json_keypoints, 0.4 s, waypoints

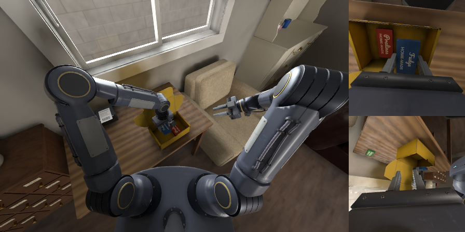R 451 -238 973, 17 77 -62, -98 9 -16, 30. L 407 62 880, 0 0 -100, -58 82 0, 51. Base. Head 0 54. Camera 45 -1 1505, 58 0 -81, 0 -100 0
{"right": {"points": [430.5, -330.7, 1046.7, 475.4, -240.4, 977.0, 426.1, -236.1, 968.8]}, "left": {"points": [406.7, 61.8, 999.7, 386.7, 90.9, 879.7, 427.6, 33.3, 879.7]}, "base": [0.0, 0.0, 0.000], "head": [-0.001, 0.950]}

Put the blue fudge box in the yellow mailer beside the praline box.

{"right": {"points": [430.8, -330.7, 1046.6, 475.6, -240.5, 976.8, 426.4, -236.2, 968.6]}, "left": {"points": [407.7, 61.6, 927.3, 388.4, 89.7, 807.3, 427.7, 34.2, 807.2]}, "base": [0.0, -0.1, 0.000]}
